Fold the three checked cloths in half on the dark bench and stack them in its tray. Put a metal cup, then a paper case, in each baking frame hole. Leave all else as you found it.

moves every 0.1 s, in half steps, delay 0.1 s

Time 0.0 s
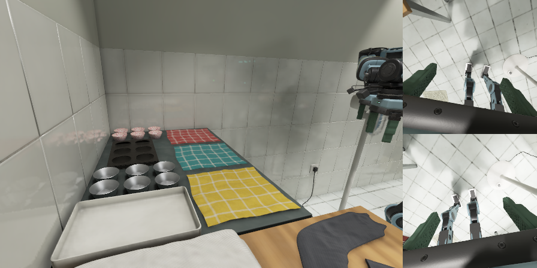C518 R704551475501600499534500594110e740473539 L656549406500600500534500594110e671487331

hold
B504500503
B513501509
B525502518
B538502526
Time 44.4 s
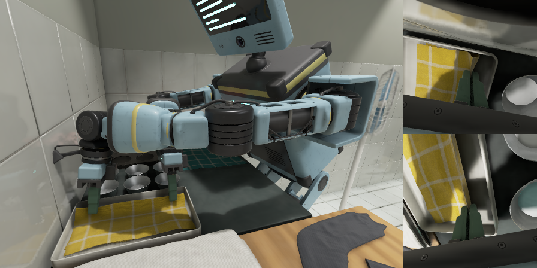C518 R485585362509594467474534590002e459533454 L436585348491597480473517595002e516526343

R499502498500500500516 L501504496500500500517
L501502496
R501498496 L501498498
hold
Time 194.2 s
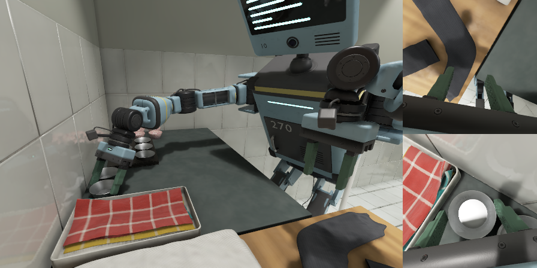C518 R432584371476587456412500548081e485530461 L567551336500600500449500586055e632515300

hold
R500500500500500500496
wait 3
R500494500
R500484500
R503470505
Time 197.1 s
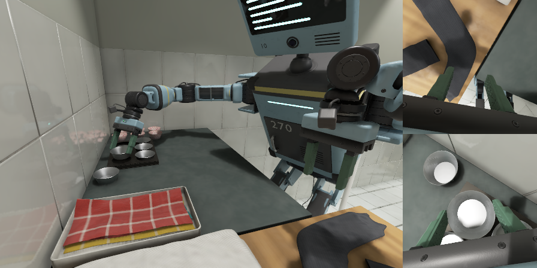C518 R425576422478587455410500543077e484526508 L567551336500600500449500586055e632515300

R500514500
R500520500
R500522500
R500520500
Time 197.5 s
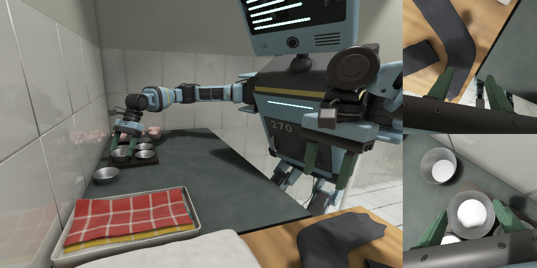C518 R425579422478587455410500543077e484528507 L567551336500600500449500586055e632515300

R500516500
R500512500
R500508500
hold
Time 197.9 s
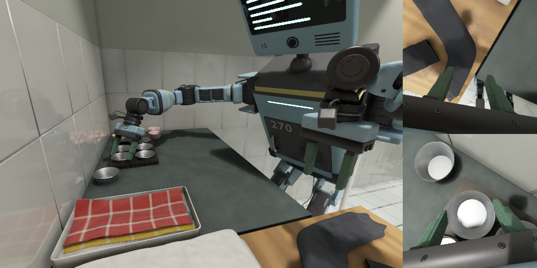C518 R425582422478587455410500543077e484529507 L567551336500600500449500586055e632515300

hold
R502502501500500500522
hold
hold
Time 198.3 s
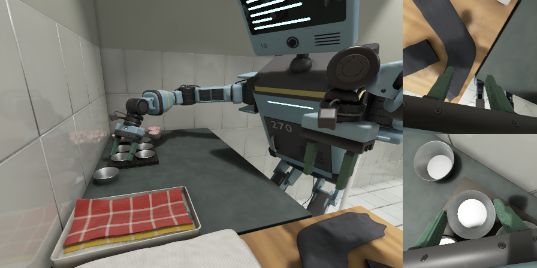C518 R425583422478586455410500543095e484529507 L567551336500600500449500586055e632515300

hold
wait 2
R500492500
R500484500
R499468498500504500500
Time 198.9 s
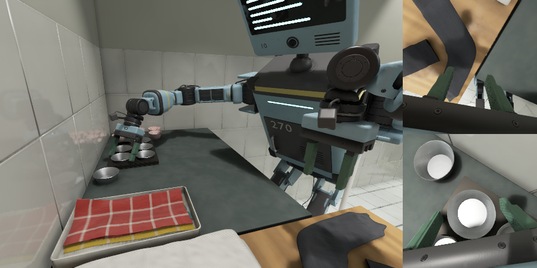C518 R425582422478586455410500543099e484528508 L567551336500600500449500586055e632515300

R498456491502508499500
R498450470503516497500
R498454449505522497500e488472449
R499468427505528497500e485474423
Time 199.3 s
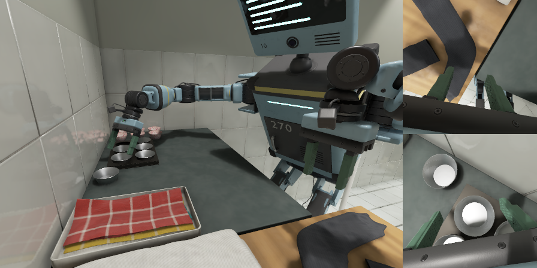C518 R424572418476587458414501551099e482524502 L567551336500600500449500586055e632514300

R496486413506530495500e490482407
R499504412506528495500e493492396
R498514422505526497500e500498402
R497520439502518499500
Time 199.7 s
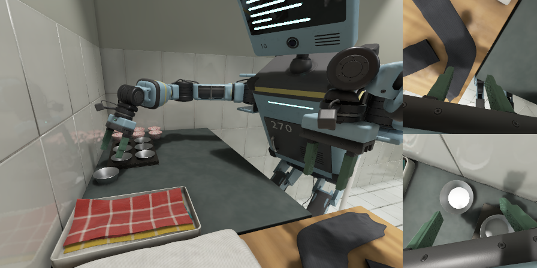C518 R424570402471590467425501566099e480522486 L567551336500600500449500586055e632515300

R500526458502512499500
R499522477
R501518490
R501510498
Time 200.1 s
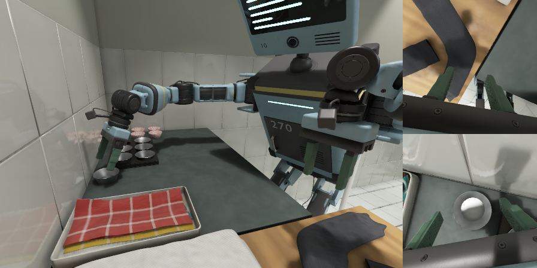C518 R423575392469591471432500574099e481523473 L567551336500600500449500586055e632515300

hold
hold
R500502500
R498506499
R498512499
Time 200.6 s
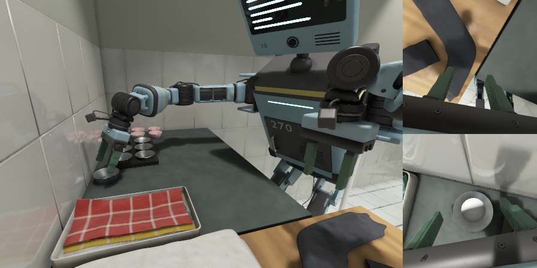C518 R424576392469591471432500573099e482524473 L567551336500600500449500586055e632515300

R498516499
R500520500
R500522500
R500522500
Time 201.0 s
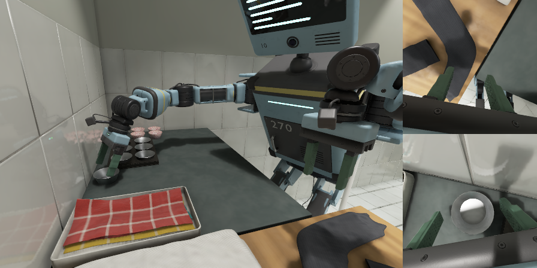C518 R423580392469591471432500573099e482525472 L567551336500600500449500586055e632515300

R498518499
R500514500
R500508500
R500504500
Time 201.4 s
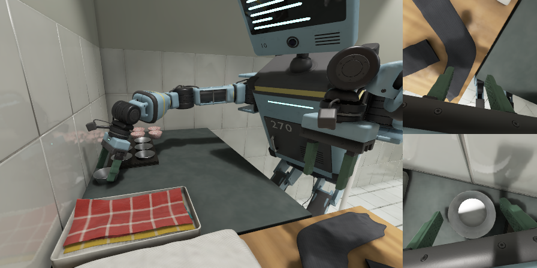C518 R423584392469591471432500573099e482527472 L567551336500600500449500586055e632515300

hold
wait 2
R500500500500500500496
hold
hold
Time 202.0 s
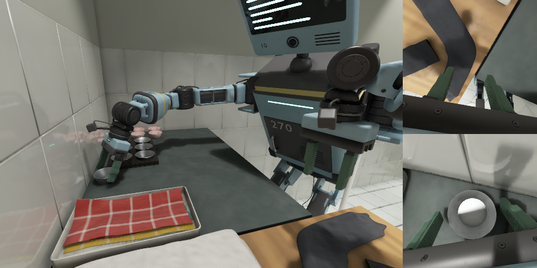C518 R423584392469591471432500573095e482528472 L567551336500600500449500586055e632515300

R500500500500500500496
hold
R500500500500500500496
hold
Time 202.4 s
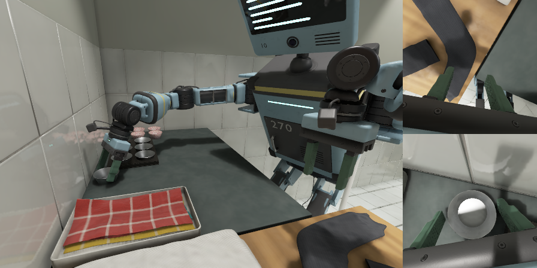C518 R423584392469591471432500573091e482528472 L567551336500600500449500586055e632515300

R500500500500500500496
hold
R500500500500500500496
hold
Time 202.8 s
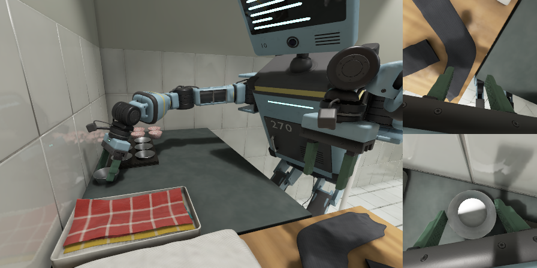C518 R423584392469591471432500573079e482528472 L567551336500600500449500586055e632515300

R499500502500500500496
hold
R500500500
hold
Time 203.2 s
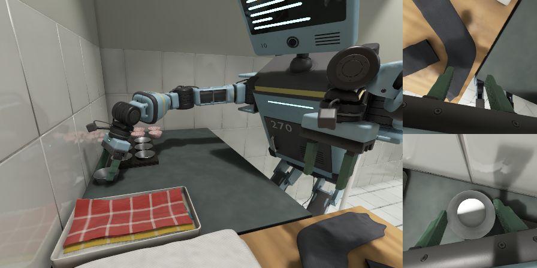C518 R423584392469591471432500573079e482528472 L567551336500600500449500586055e632515300

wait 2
R500494500
R502486501
R501472502
R502462509
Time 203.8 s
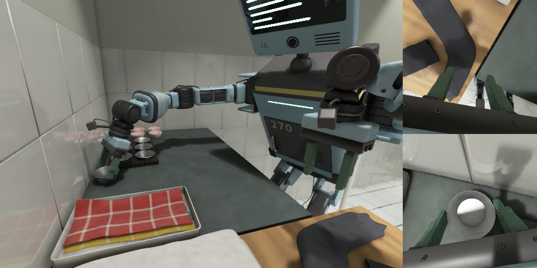C518 R423582392469591471432500573079e482527472 L567551336500600500449500586055e632515300

R500452523e495472530
R498450541e493470544
R492458562500496500500e493478558
R488470576500490500500
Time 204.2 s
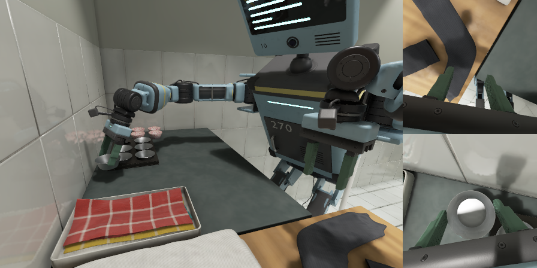C518 R423571400469590471431500573079e481521482 L567551336500600500449500586055e632514300

R484482583500486500500
R484490583500484500500
R484494583501484498500
R482498584501484498500
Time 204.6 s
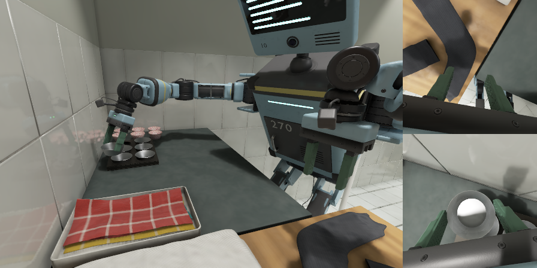C518 R420568416472590468424500566079e481521494 L567551336500600500449500586055e632514300

R482500584500486500500
R483504585500486500500e512498558
R482504584500484500500
R481506586502484501500
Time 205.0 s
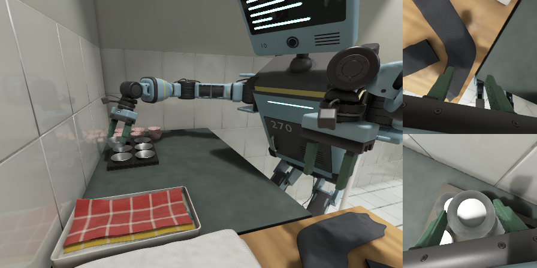C518 R416568435476590465417500556079e483522507 L567551336500600500449500586055e632515300

R482510584502484501500
R482514582500486500500
R482514576500488500500
R484516570500490500500
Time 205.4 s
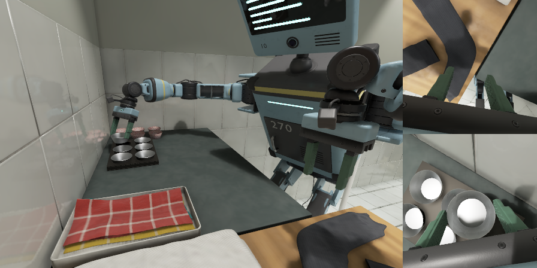C518 R412571455480591462411500546079e487523518 L567551336500600500449500586055e632515300

R486518556
R490520543
R495516524
R499512512
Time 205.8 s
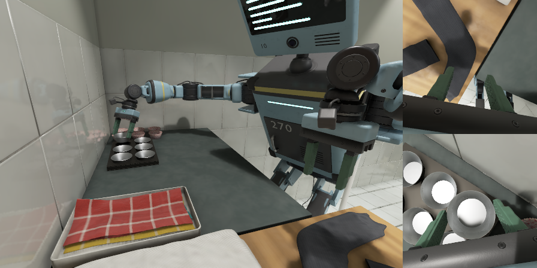C518 R410575464481590462410500544079e488525521 L567551336500600500449500586055e632515300

R499508504
hold
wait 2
R500500500
R500504500
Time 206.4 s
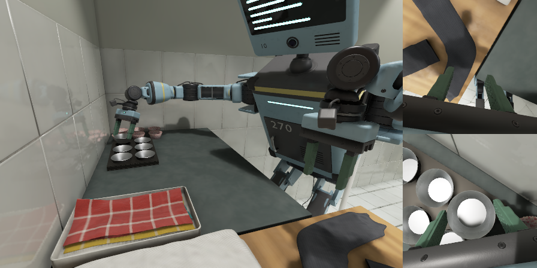C518 R410576465481590462410500544079e488525521 L567551336500600500449500586055e632515300

R500510500
R500516500
R500520500
R500520500e497498497
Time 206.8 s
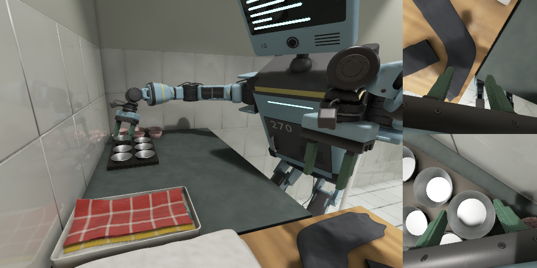C518 R410579465481590462410500544079e488527521 L567551336500600500449500586055e632515300

R500518500
R500516500
R500514500
R500508500
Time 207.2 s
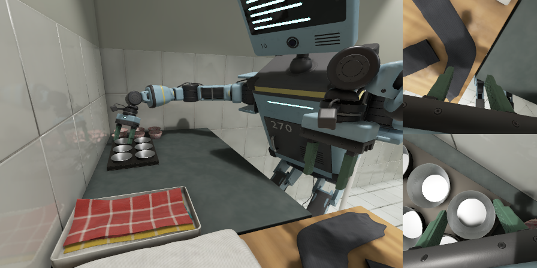C518 R410582465481590462410500544079e488527520 L567551336500600500449500586055e632515300

hold
hold
R502500501501498498520
hold
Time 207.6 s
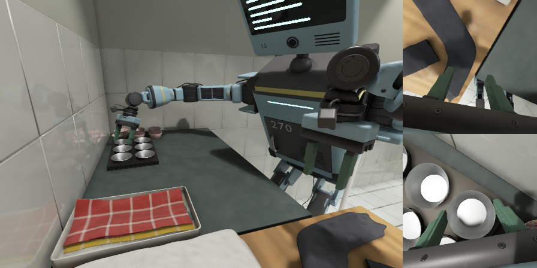C518 R410583465482591462410500543088e488527520 L567551336500600500449500586055e632515300

R500500500500500500500
hold
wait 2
R500498500
R500496500
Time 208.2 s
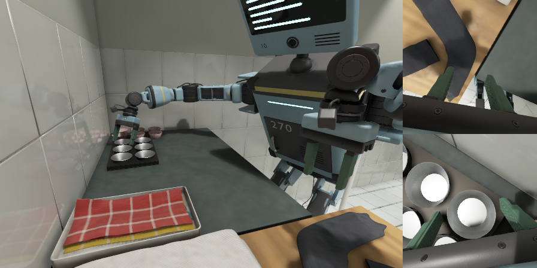C518 R410583465482591462410500543099e488527520 L567551336500600500449500586055e632515300

R500490500
R500488500
R500484500
R499480502500502500500
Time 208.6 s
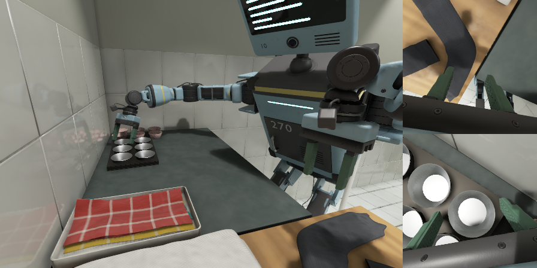C518 R410581465482591462410500543099e488526520 L567551336500600500449500586055e632515300

R499476504500514500500
R498474506501528498500
R499476510501534498500
R500478513501534498500
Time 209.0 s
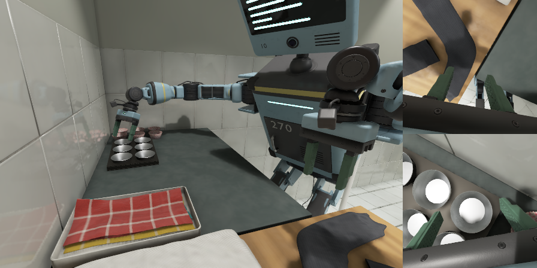C518 R410575466477591465417501555099e489524523 L567551336500600500449500586055e632515300

R501480517501534498500
R503482520501534498497
R504486522501534498500
R503486526501536498500
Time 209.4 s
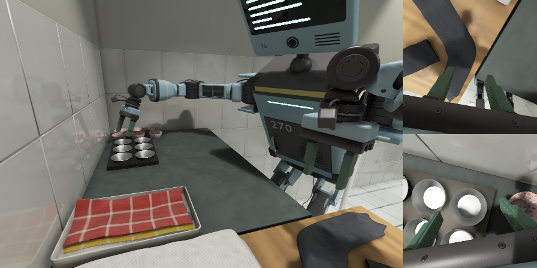C518 R410571469470591472434501575096e491522527 L567551336500600500449500586055e632515300

R503490526501536498500
R505492526501534498500
R505494526501534498500
R504496528501534498500
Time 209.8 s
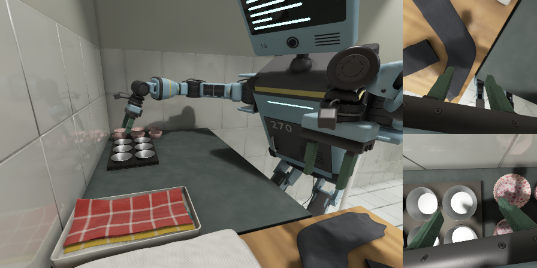C518 R411569475465592481456501590096e493522530 L567551336500600500449500586055e632515300

R506498529499534498500
R506498529499534498500e505492510
R506500529501534498500e504490507
R506500529501534498500
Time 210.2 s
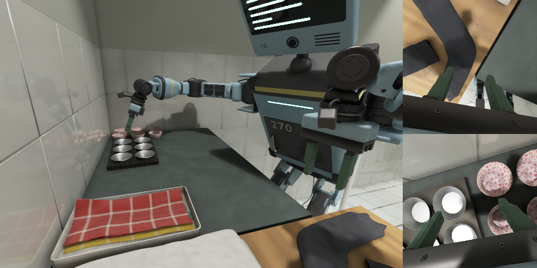C518 R412568481463592490480502598096e495520532 L567551336500600500449500586055e632514300

R506502529501534496500
R506502529501534498500
R507502527501534498500
R507504527501534498500
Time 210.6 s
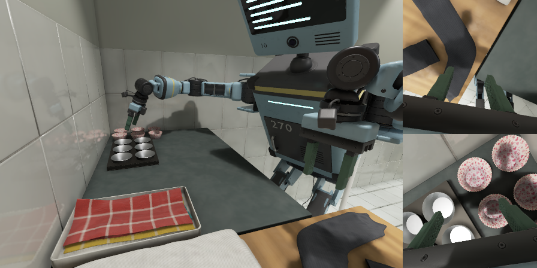C518 R414569488463593501506502600096e495520533 L567551336500600500449500586055e632514300

R507506527501534498500
R506508529501534498500
R509508528501534496500
R509510526501534498500
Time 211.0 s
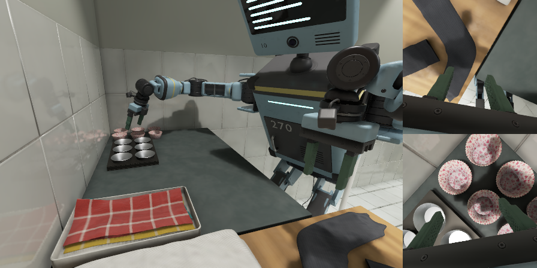C518 R415570493465593509529501596096e496521533 L567551336500600500449500586055e632514300

R506514521501530498500
R505516518501526498500
R503514511501516498500
R502512507
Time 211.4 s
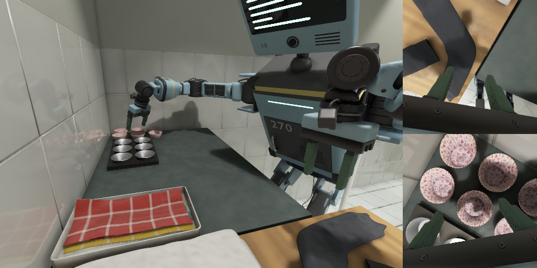C518 R416573498470594517551500586096e495522533 L567551336500600500449500586055e632514300

R501508502
R499506502
hold
hold
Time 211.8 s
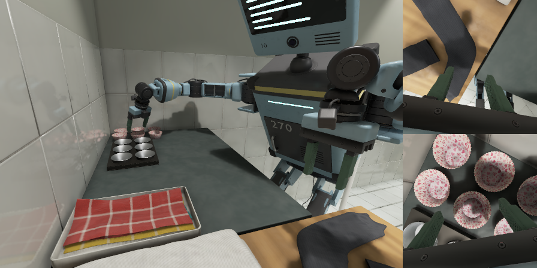C518 R417575499471594518552500585096e495522533 L567551336500600500449500586055e632514300

hold
R501502498
R500506500500500500497
R502512501
R501516502
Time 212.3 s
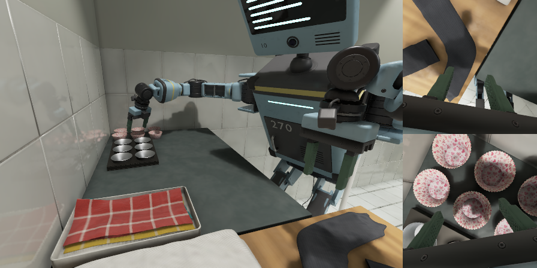C518 R417576499471594518552500585093e495522533 L567551336500600500449500586055e632514300

R501518502
R499520502
R500520500
R501518498
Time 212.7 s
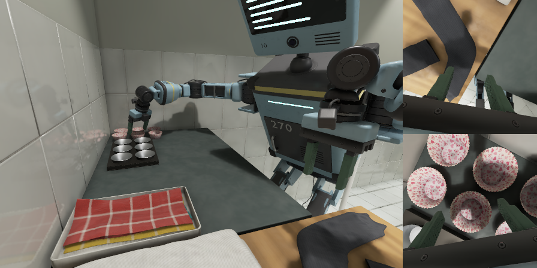C518 R417580499471594518552500585093e495523533 L567551336500600500449500586055e632514300

R500514500
R500508500
hold
hold
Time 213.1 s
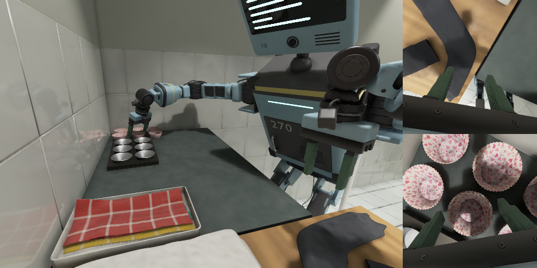C518 R417582499471594518552500585093e495524533 L567551336500600500449500586055e632514300

R500500500
hold
R500500500499500502497
R500500500499500502496
R500500500500500500500
R500500500501500498497
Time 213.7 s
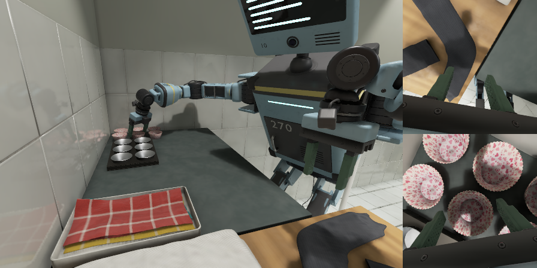C518 R417582499470594518552500585089e496524533 L567551336500600500449500586055e632514300

hold
R500500500500500500497
hold
R500500500500500500497
